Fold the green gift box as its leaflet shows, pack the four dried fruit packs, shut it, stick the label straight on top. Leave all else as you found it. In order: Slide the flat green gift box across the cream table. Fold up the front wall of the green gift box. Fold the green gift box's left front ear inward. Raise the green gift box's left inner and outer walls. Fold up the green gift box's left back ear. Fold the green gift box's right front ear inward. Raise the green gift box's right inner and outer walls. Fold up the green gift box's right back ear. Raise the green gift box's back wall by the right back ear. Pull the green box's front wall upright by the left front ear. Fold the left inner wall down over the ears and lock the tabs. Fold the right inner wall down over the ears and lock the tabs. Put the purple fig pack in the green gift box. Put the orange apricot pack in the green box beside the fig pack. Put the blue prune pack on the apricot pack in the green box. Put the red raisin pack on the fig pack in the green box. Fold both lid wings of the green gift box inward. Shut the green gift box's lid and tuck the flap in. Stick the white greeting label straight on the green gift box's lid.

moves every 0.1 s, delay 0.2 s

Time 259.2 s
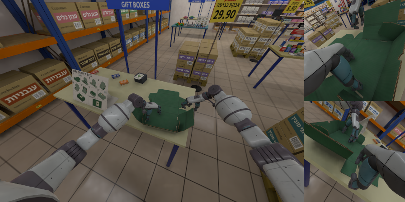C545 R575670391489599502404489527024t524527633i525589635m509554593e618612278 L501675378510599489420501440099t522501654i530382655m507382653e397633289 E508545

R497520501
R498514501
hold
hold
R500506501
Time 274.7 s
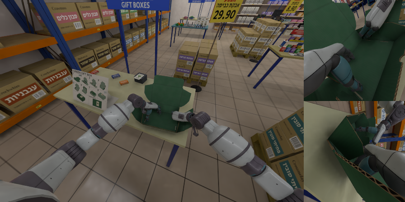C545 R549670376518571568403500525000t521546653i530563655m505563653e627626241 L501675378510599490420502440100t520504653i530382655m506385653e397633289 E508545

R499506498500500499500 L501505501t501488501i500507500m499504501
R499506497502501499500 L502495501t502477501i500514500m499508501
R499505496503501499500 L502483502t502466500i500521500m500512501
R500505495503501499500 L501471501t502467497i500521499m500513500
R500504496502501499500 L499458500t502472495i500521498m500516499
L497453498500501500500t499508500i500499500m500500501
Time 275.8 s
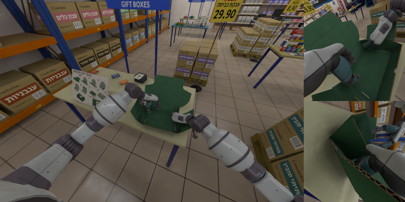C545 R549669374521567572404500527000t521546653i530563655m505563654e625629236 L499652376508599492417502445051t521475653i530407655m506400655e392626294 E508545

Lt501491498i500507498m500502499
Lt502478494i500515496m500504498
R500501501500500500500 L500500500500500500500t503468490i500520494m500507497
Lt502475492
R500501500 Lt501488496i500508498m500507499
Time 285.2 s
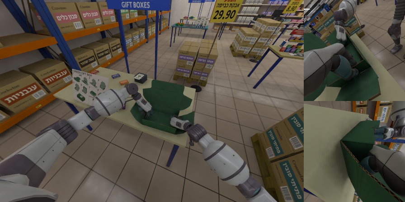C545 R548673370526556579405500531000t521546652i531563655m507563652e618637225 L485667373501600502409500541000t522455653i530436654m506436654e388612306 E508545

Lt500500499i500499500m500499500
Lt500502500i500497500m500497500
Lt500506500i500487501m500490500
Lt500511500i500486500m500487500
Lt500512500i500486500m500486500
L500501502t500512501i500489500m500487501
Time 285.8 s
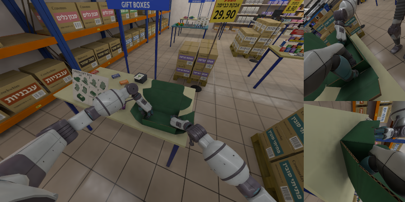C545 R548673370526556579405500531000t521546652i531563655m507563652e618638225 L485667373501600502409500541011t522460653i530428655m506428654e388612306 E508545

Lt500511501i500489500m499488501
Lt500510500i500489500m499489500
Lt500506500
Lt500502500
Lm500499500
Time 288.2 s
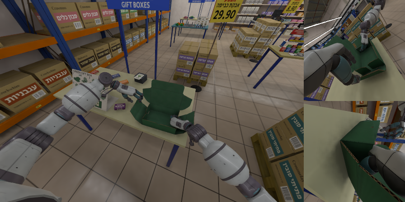C545 R548673370526556579405500531000t521546652i531563655m507563652e618637225 L464637387532593517406530514050t521477653i530407654m505407654e367607292 E508545

L472514520504489486500e499519476
L476523517504490488500e504521479
L485531512503493493500
L495536506501497497500
L501539502
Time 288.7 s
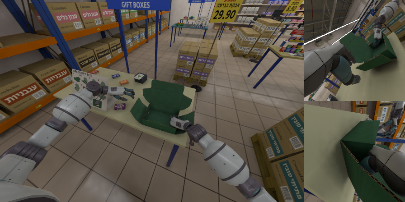C545 R548673370526556579405500531000t521546652i531563655m507563652e618638225 L450641397549581531415552499050t521477653i530407654m505407654e365615280 E508545

L502537502
L501525502
hold
hold
hold
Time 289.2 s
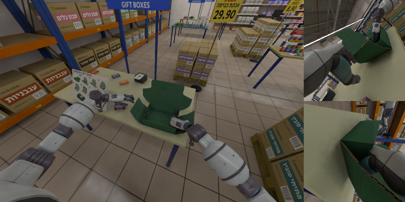C545 R548673370526556579405500531000t521546652i531563655m507563652e618638225 L449657398551579534416555497050t521477653i530407654m505407654e371623277 E508545

hold
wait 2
L501503503
L501503504
hold
hold
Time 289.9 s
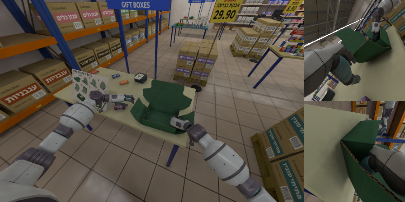C545 R548673370526556579405500531000t521546652i531563655m507563652e618638225 L449657398550580534416554497050t521477653i530407654m505407654e371623277 E508545

hold
L512505500
L523507498
L530503497501502501500e506504503
L528495498503504501500e505500507
L526489499504506501500
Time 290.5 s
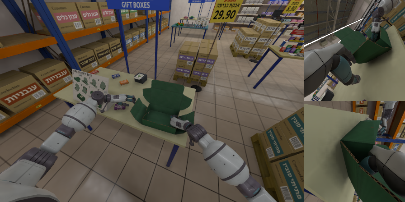C545 R548673370526555579405500531000t521546652i531563655m507563652e618638225 L453658398550580533416554497050t521477653i530407654m505407654e373624278 E508545

L527488498504508501500
L527488498505508502500
L528490498505508502500
L530493498505508502500
L530495498505509502500
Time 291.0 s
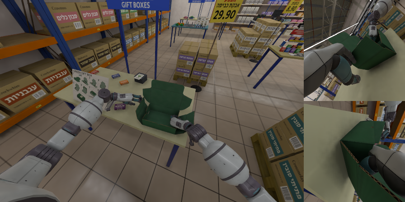C545 R548673370526556579405500531000t521546652i531563655m507563652e618638225 L467653396552578534415552510050t521477653i530407654m505407654e376624282 E508545

L530498498505509502500
L530501498505509502500i501500500e513500514
L529506500507511503500
L525509503508513505500
L522514504510513505500i500498501
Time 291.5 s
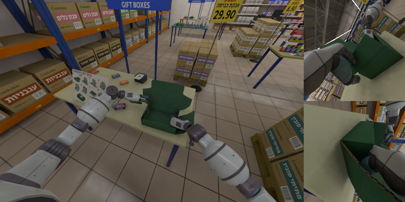C545 R548673370526555579405500531000t521546652i531563655m507563652e618638225 L482650394555577533416548527050t521477653i530407654m505407654e383625288 E508545

L516518505513511504500
L511522501515506503500i500497501
L506521500517500502500
L503521497518496501500
L501520497517494502500i500499500
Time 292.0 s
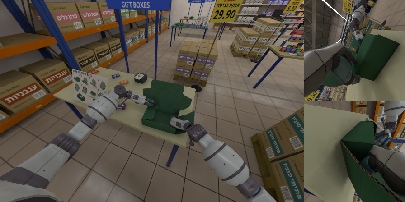C545 R548673370526556579405500531000t521546652i531563655m507563652e618638225 L491656395556573538421534551050t521477653i530407655m505407654e391625294 E508545

L500514499511495502500
hold
hold
L500504502i500500499
L500504502i500501499
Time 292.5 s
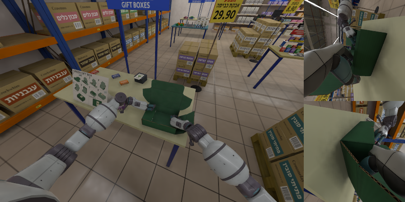C545 R548673370526555579405500531000t521546652i531563655m507563652e618638225 L491661394552564557417521552051t521477653i530406655m505407654e389631284 E508545

L500504502501499501500t500496500i500501500m500503500
L500505500502498501500t500495500i501499500m500504500
L499506499503497501500t500495500m500504500
L500506498504496502500t500496500m500504500
L500507498504496502500t500496500m500504500
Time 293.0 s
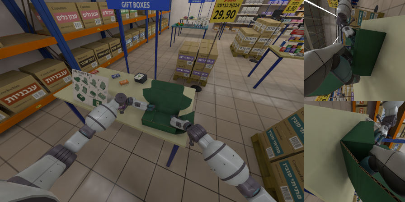C545 R548673370526555579405500531000t521546652i531563655m507563652e618638225 L491662393551563559417519552047t522475653i529406654m506409654e388631283 E508545

L501507497504496502500m500504500
L500506498504496502500t500496500m500504500e493501491
L500507498504496502500t500496500m500504500e493500492
L500507498503496502500m500504500
L500507498503496502500t500496500m500504500
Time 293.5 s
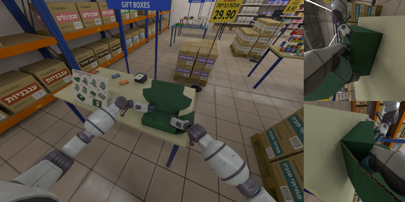C545 R548673370526556579405500531000t521546652i531563655m507563652e618638225 L491663392546559566413514548039t522469653i530405654m506415654e386633278 E508545

L499506499503496502500t499496500m500504500
L498508500503495503500m500504500
L498508500503495503500t500496500m500504501
L498507501503495503500t500500499m500499500
L497508501502495502500t501489497i500507500m501503499
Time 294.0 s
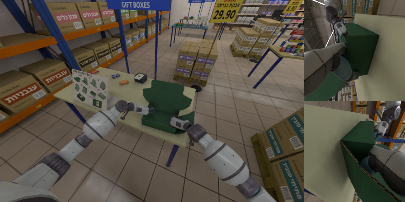C545 R548673370526556579405500531000t521546652i531563655m507563652e618638225 L491665391539557573410508542031t521464653i530404654m506421654e383634274 E508545

L497508501502495502500t502478493i499515498m501507497
L496508502501500500500t503471489i499520496m501511495
L496505502498507497500t504476491
L498503502497509495500t505476491i500512497m500513495
L499502501498506496500t506478492
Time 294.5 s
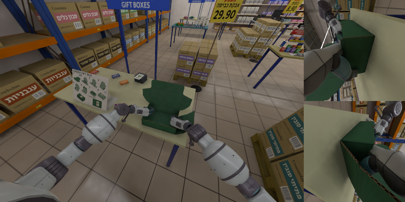C545 R548673370526555579405500531000t521546652i531563655m507563652e618638225 L489667391532554578407503536014t520454651i529415653m506423654e382634271 E508545

hold
hold
hold
L501505501498500501500
L501508501497498502500
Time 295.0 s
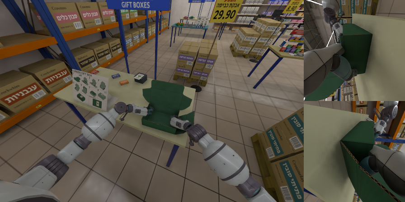C545 R548673370526555579405500531000t521546652i531563655m507563652e618638225 L488668391540554574410508543012t520453651i529416653m505423654e383634273 E508545

L501510501496497503500
L501513501495497503500
L502514501494497504500e498496507
L502516501494498503500t507479491i500510497m501511496
L501515501494502500500
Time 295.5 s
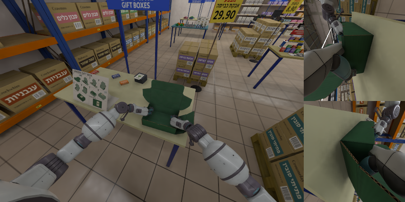C545 R548673371526555579405500531000t521546652i531563655m507563652e618638226 L488669391535558574408506539008t517450650i529419653m505424654e382633274 E508545

L501515501495507497500
L502513501496506497500t510479493i500508498m502512496
hold
hold
hold
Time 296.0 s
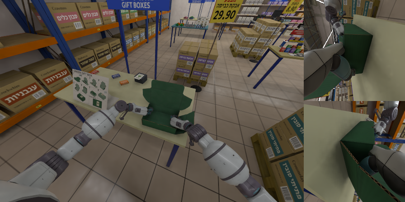C545 R548673370526556579405500531000t521546652i531563655m507563652e618638226 L488669391539560569410510542004t514448649i529423652m505424654e382632277 E508545

L504513500502496503500t510483494i500505498
L505512499507492505500t509488496i500502499m500510497
L506513499509490506500t509492498i500499500m500508497
L505516499508491505500t508494499i500497501m500507498
L504520500506494503500t508495499i500496501
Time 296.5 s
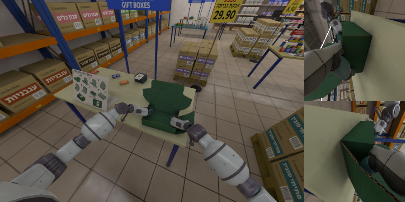C545 R548673370526556579405500531000t521546652i531563655m507563652e618638226 L488669391532557576407504536004t514448649i529424652m506425655e381632274 E508545

L503524501t507495499i500496501m501506498
L502527501503499500500t507495499m501505498
L502530501t506494499m501506498
L502529502m500506499
R501504504499500500500 L501504504500500500500t504494499
